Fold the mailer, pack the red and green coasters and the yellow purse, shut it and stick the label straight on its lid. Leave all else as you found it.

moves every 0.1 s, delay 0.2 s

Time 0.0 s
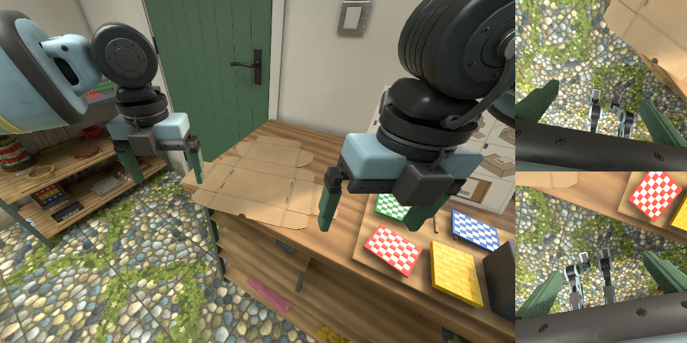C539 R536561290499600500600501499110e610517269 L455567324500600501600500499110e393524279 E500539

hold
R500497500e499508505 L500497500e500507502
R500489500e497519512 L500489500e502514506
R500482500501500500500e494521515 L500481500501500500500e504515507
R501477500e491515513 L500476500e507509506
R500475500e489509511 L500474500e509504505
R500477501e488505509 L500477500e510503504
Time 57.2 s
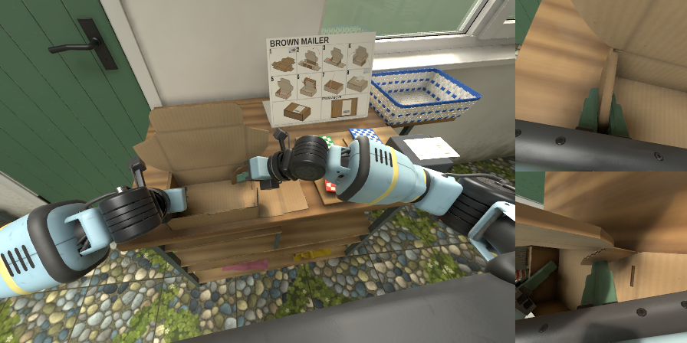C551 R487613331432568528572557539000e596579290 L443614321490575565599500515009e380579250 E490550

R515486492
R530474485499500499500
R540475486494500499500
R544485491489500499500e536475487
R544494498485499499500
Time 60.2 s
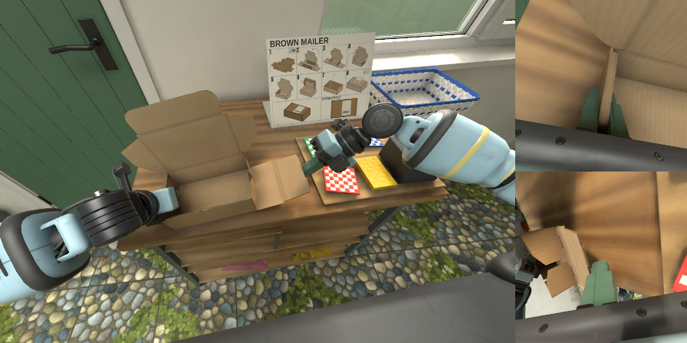C551 R525604327434574491574567510000e619566280 L442614322501574567598486515009e376579244 E490550

R485493498 L501503501499500510500
R484495498 L500503500500500509500
R489497498
L499503500501500502500
hold
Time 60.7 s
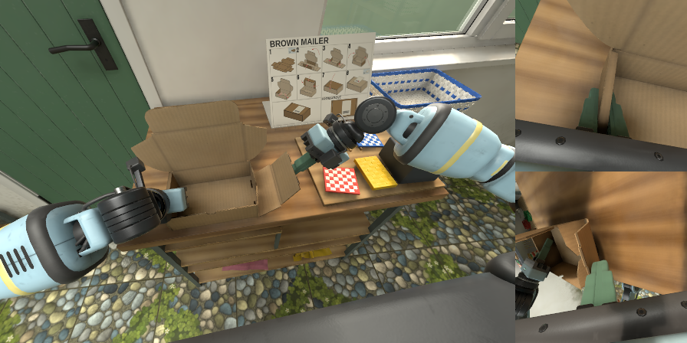C551 R519601326434574492574567510000e616566283 L443614322491575566599499515009e380579250 E490551

hold
R491498501503500500540 L499503500
R482495501508500501540
R471493500511500502540
R466493500512500502540e486500512
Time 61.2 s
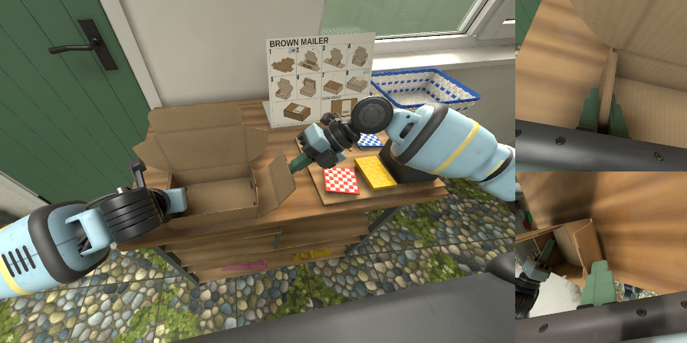C551 R515600326433574496573566514011e614566284 L443614322490575566599500515009e380579250 E490550

R469496501513501500500
R474500501513501497500
R479504501512502495500
R482506501512503494500
R486510501512503492500
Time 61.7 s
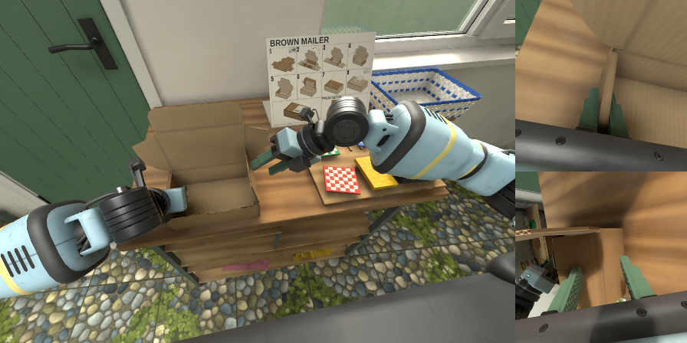C551 R500598327436575515576559528051e606566290 L443614322490575566599500515009e380579250 E490550

R488512502512504491500
R491514501512506489500
R494514501511507488500
R497515501511508487500
R500516501511509486500
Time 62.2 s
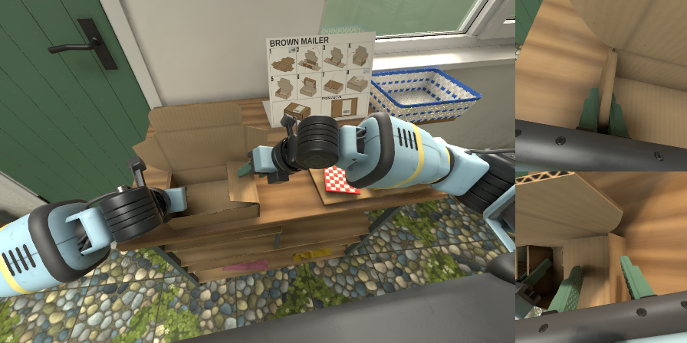C551 R494604327452579537587538532051e596568295 L443614322489575565599500515009e380579250 E490550

R500517501511511485500
R500517500512512485500
R500516500512512486500e466505507
R500514499510510487500
R500509500506506492500
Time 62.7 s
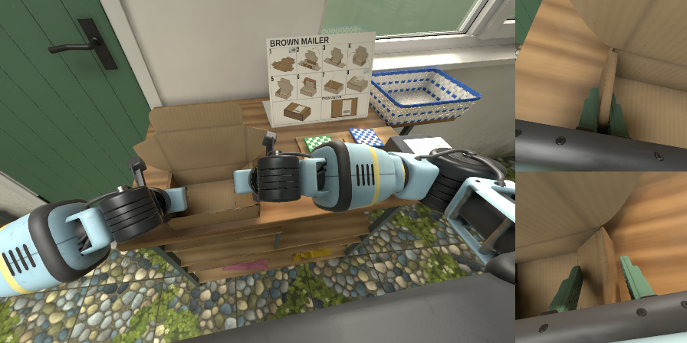C551 R494611327483577562598508518052e580571300 L443614322490575565599500515009e380579250 E490551

hold
hold
hold
R503501501499500499460
R505501501500500499460
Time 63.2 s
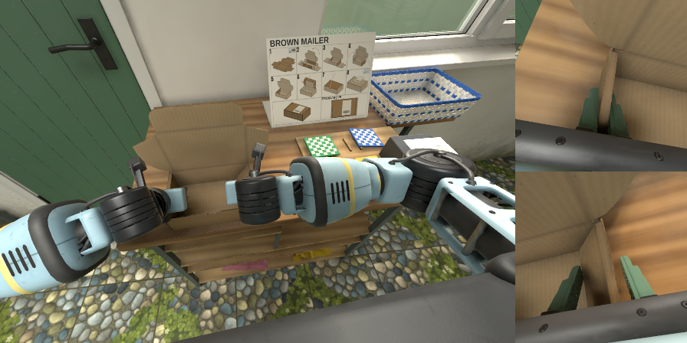C551 R494613327491574567599500513051e575572300 L443614322490575565599500515009e380579250 E490550

R505499501500500500460
R505498501500500500469
R505498501
R504498501
R502498501
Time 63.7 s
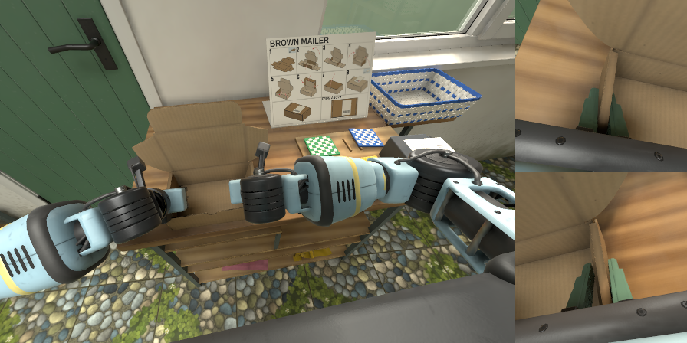C551 R496613328491574566599501513015e578572300 L443614322491575566599500514009e380579250 E490550

hold
hold
hold
R499506501500499501505 L499509500501500501535
R499512503500498501500 L499514500
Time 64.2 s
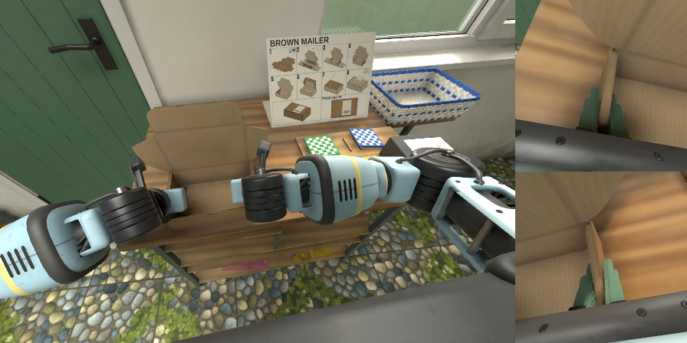C551 R497612328492574567599499513009e578572300 L443614322491575566599499515010e380579250 E490551

R499516502 L499516500
R499519501 L498512499
R499523501e501506497 L498495497e497495500
R499524501 L499476494e495488503
L500464495
